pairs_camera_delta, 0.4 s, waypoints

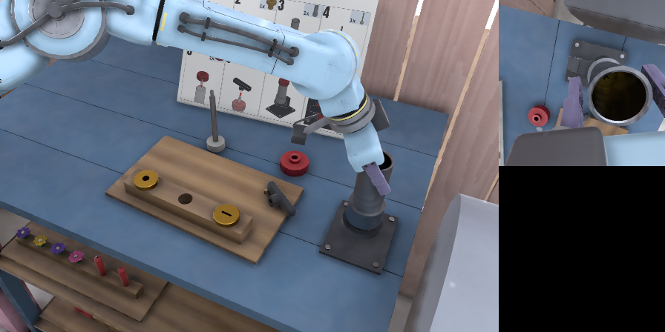R 196 -14 736, 50 63 59, -1 69 -73, 60. Camera 1483, -1 -72 -69

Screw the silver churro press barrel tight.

position x=-18 y=+2 z=-1 rotation rx=-0.4 ry=-25.7 rz=-24.5 grip=+1
